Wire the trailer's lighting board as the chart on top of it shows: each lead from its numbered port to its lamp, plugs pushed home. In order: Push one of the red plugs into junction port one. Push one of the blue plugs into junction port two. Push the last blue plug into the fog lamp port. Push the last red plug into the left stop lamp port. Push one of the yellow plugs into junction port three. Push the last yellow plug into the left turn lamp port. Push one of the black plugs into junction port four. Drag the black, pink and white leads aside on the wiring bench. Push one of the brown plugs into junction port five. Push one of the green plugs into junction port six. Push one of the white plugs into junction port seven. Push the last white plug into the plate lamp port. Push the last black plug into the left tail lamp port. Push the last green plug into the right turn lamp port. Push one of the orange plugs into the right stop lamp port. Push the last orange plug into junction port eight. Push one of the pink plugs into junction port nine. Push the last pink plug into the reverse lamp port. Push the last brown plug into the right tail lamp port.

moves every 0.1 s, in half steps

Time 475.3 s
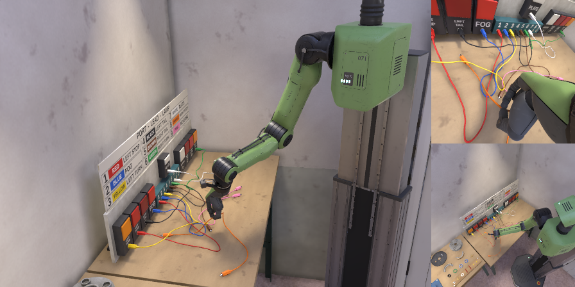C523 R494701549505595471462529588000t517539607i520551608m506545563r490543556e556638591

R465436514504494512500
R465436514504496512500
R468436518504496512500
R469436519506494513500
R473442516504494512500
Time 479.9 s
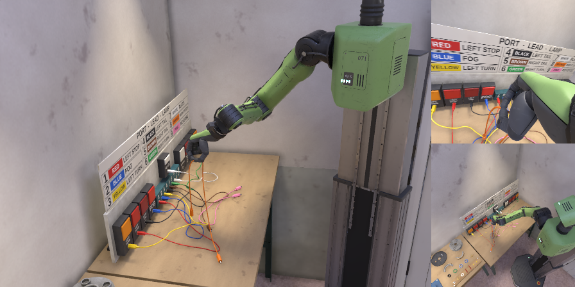C523 R479651562474595481432496573000t517539607i520550608m506545563r490543556e542620618

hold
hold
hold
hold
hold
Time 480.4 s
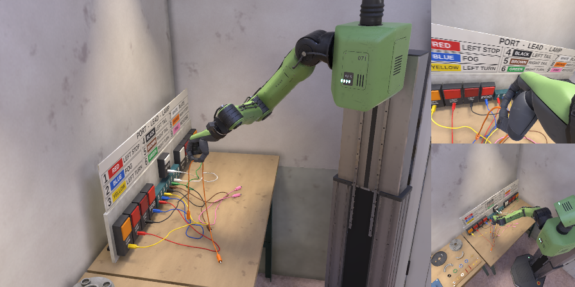C523 R479651562474595481432496573000t517539607i520550608m506545563r490543556e542620618

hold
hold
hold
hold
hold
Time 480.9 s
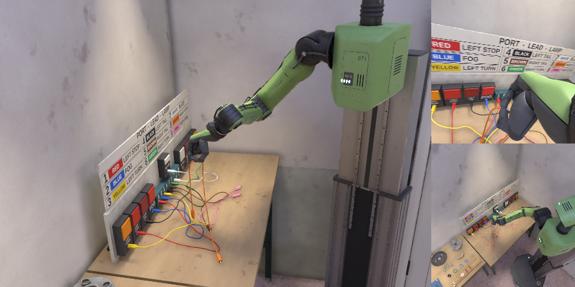C523 R479651562474595481432496573000t517539607i520550608m506545563r490543556e542620618

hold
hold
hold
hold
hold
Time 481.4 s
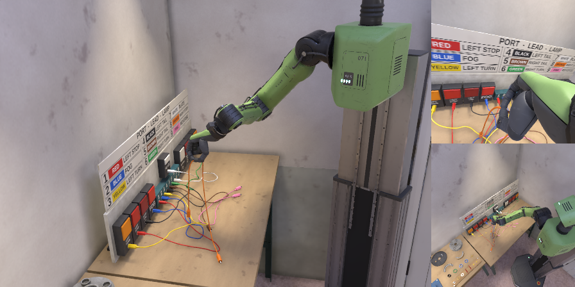C523 R479651562474595481432496573000t517539607i520550608m506545563r490543556e542620618

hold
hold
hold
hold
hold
